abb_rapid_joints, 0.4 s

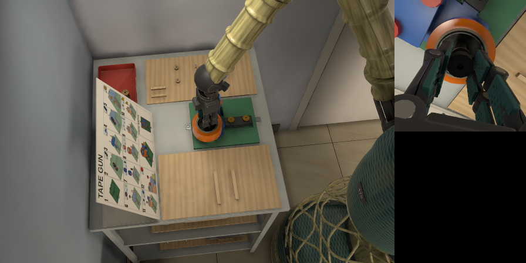R joints 150 19 -3 121 -31 -30 -3, 612 -345 118, 1 0 -100, -30 95 0, 31. Torso joints 662. Base. Camera 682 320 1286, -2 -46 -89, -100 7 -1
MoveAbsJ [149.9,19.0,-3.2,121.3,-30.6,-29.6,-3.1], vmax, fine, tool0;
g_MoveTo 31.0;
Set_torso [661.8];
Set_base [0.0,0.0,0.0];

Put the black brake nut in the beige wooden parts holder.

MoveAbsJ [150.9,19.6,-2.9,121.3,-31.2,-30.8,-5.0], vmax, fine, tool0;
g_MoveTo 21.0;
